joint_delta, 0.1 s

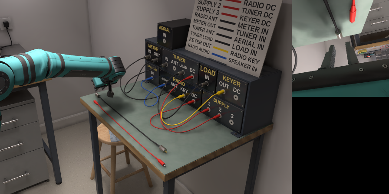R joints -10 14 96 51 62 -91, 799 289 61, 13 72 -68, -98 18 0, 27. Camera 15 -841 688, 62 64 -45, 72 -70 -1

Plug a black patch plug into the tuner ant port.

R488514517515471479500
